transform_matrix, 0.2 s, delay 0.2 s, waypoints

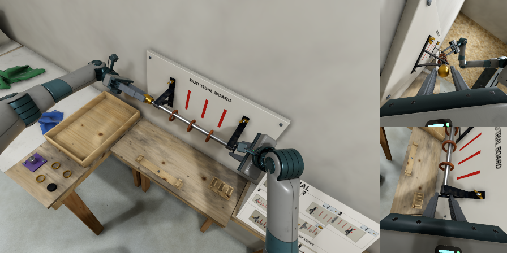R 701 -98 318, 43 45 -78, 86 5 50, 33. L 679 305 319, 5 -100 0, -78 -4 62, 45. Base. Camera 231 -115 951, 56 25 -79, 56 -82 14
right matrix: -0.261 0.865 0.429 0.701 0.892 0.046 0.449 -0.098 0.368 0.500 -0.784 0.318; gripper: 0.033
left matrix: 0.623 -0.781 0.049 0.679 0.029 -0.039 -0.999 0.305 0.782 0.624 -0.002 0.319; gripper: 0.045
base: 0.000 0.000 0.000

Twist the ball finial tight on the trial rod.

right matrix: -0.263 0.866 0.425 0.702 0.891 0.048 0.451 -0.099 0.370 0.498 -0.784 0.318; gripper: 0.023
left matrix: 0.736 -0.675 0.049 0.679 0.037 -0.033 -0.999 0.306 0.676 0.737 0.001 0.319
